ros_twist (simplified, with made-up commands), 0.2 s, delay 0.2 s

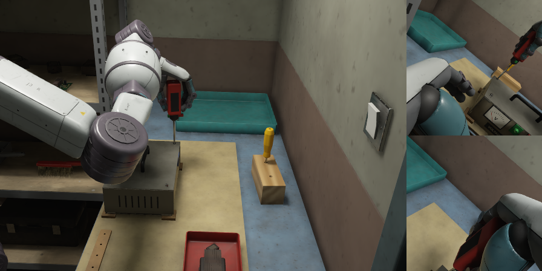R 664 -159 1049, 1 -2 -100, 94 -33 2, 35, tips 22 28 153, 34 84 155, 10 84 155. L 413 43 933, 9 -92 -39, -100 -9 0, 105, tips 22 5 153, 30 -121 155, 6 -121 154. Base. Camera 76 -1203 1549, 50 74 -45, 84 -54 3

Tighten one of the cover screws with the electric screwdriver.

right_twist: {linear: {x: 0.000, y: 0.000, z: 0.000}, angular: {x: 0.00, y: 0.00, z: 0.00}}
right_gripper: {position: 0.020}
right_thumb: {thumb_x: -0.008, thumb_y: 0.000, thumb_z: 0.000}
right_index: {index_x: 0.000, index_y: 0.000, index_z: 0.000}
right_middle: {middle_x: 0.000, middle_y: 0.000, middle_z: 0.000}
left_twist: {linear: {x: 0.000, y: 0.000, z: 0.000}, angular: {x: 0.00, y: 0.00, z: 0.00}}
left_gripper: {position: 0.105}
left_thumb: {thumb_x: 0.000, thumb_y: 0.000, thumb_z: 0.000}
left_index: {index_x: 0.000, index_y: 0.000, index_z: 0.000}
left_middle: {middle_x: 0.000, middle_y: 0.000, middle_z: 0.000}
cmd_vel: {linear: {x: 0.000, y: 0.000}, angular: {z: 0.00}}
